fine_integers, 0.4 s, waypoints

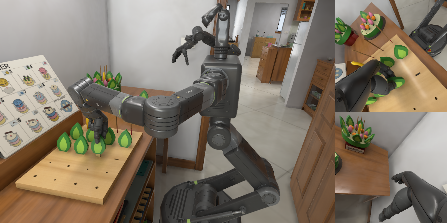R 283 -412 273, 0 0 -100, 93 -37 0, 96, tips 15 -12 123, 21 106 124, 4 106 125, -13 107 122, -28 104 102. L 435 403 92, -1 27 -96, -6 96 27, 4, tips 15 -38 125, 24 -57 125, 6 -57 126, -9 -40 61, -21 -39 55. Base. Camera 25 1026 536, 20 -89 -40, -97 -24 5
28268,-41153,27339,25933,17680,56,9600,1495,-1205,12306,2111,10566,12424,395,10633,12532,-1254,10669,12162,-2814,10437,10222,43515,40274,9175,1034,-31044,-4342,382,1505,-3842,12452,2375,-5730,12541,596,-5718,12552,-942,-4001,6112,-2083,-3904,5498,0,0,0

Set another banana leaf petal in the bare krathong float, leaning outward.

28224,-41152,27357,25932,17679,67,9600,1492,-1200,12307,2112,10562,12425,393,10631,12533,-1256,10666,12164,-2815,10434,10224,43295,38264,20321,-106,-31087,-4315,0,1707,-5238,11932,2214,-5044,12262,597,-5021,12153,-991,-4049,5790,-2093,-4003,5265,9,-14,0
